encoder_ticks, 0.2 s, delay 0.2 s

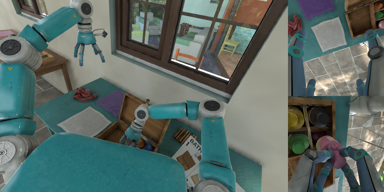R joints 95 31 -90 106 119 -60 -28, 285 12 156, -39 22 -89, -28 89 35, 21, tips 0 -15 122, 17 0 123, 0 20 123, -16 0 123. L joints 121 55 -83 58 -65 116 -57, 500 282 506, 0 0 -100, 0 -100 0, 126, tips 0 73 123, 73 0 123, 0 -73 123, -73 0 123. Torso joints 462. Base. Camera -104 -91 811, 78 10 -61, 20 -97 10
3130,2398,1019,3258,3403,1369,1725,21,0,-15,122,17,0,123,0,20,123,-16,0,123,3422,2679,1102,2706,1311,3363,1394,126,0,73,123,73,0,123,0,-73,123,-73,0,123,462,0,0,2048

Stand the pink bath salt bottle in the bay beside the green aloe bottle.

3121,2389,1010,3251,3393,1372,1725,7,0,-5,117,-3,4,112,2,-1,112,2,4,113,3422,2679,1102,2706,1311,3363,1395,126,0,73,123,73,0,123,0,-73,123,-73,0,123,462,0,0,2048
